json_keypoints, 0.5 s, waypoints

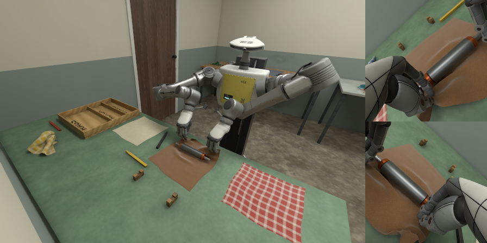R 578 -107 868, -5 -1 -100, 99 12 -5, 0, tips 19 51 133, 26 59 137, 6 52 134, -11 56 132. L 585 72 869, -5 1 -100, -99 16 6, 0, tips 18 -48 133, 25 -61 135, 5 -56 134, -11 -54 132. Base. Camera 1235 318 1410, -72 -49 -50, -58 82 3
{"right": {"points": [583.8, -106.1, 987.5, 567.6, -108.2, 868.2, 587.5, -105.9, 867.1], "thumb": [18.7, 51.0, 132.9], "index": [26.0, 59.1, 136.6], "middle": [6.0, 52.2, 133.9], "ring": [-11.3, 55.9, 131.6]}, "left": {"points": [591.6, 70.8, 988.5, 575.2, 73.8, 869.3, 594.9, 70.6, 868.2], "thumb": [18.2, -47.8, 132.8], "index": [25.4, -61.3, 135.3], "middle": [5.2, -55.8, 134.2], "ring": [-11.3, -53.5, 131.7]}, "base": [0.0, 0.0, 0.000]}

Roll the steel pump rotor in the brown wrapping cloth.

{"right": {"points": [577.8, -107.1, 984.6, 562.4, -108.8, 865.1, 584.7, -106.3, 864.3], "thumb": [16.7, 40.3, 134.2], "index": [24.8, 60.4, 134.9], "middle": [6.1, 60.8, 135.3], "ring": [-11.3, 61.2, 131.5]}, "left": {"thumb": [21.1, -72.1, 120.4], "index": [21.9, -44.6, 128.0], "middle": [5.4, -49.5, 130.4], "ring": [-11.3, -53.4, 131.7]}, "base": [0.0, 0.1, 0.000]}
